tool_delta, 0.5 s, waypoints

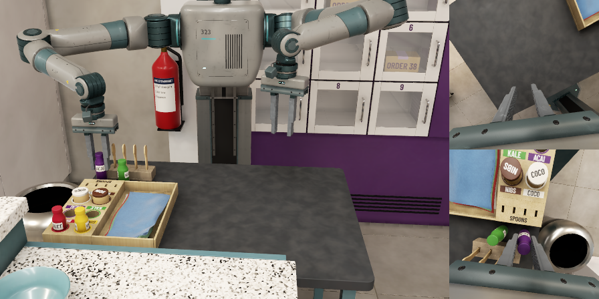R -394 659 1339, 0 100 -1, -100 0 10, 32. L 168 532 1311, -1 100 -1, -90 0 44, 38. Base. Camera 731, 0 41 91, 100 1 0

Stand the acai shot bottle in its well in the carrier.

R540501429500500499498 L500500500500500500500 B500500500
